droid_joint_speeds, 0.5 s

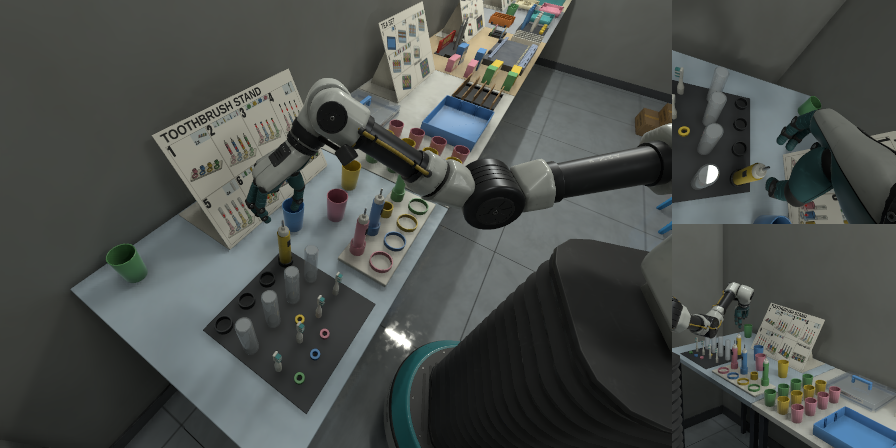R joints 62 -10 58 15 -87 -30, 684 -73 187, -1 0 -100, 76 65 -1, 45, tips 15 17 124, 24 77 126, 6 77 125, -10 40 66, -21 39 59. Torso joints 341. Base. Camera 516 319 643, 9 -65 -76, -97 -22 8

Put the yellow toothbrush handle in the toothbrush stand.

[-0.12, 0.01, -0.09, 0.00, 0.20, -0.08, 0.54, 0.000, 0.000, 0.000, 0.000, 0.000, 0.000, 0.000, 0.000, 0.000, 0.000, 0.000, 0.000, 0.000, 0.000, 0.000, 0.000, 0.000, 0.000, 0.000]
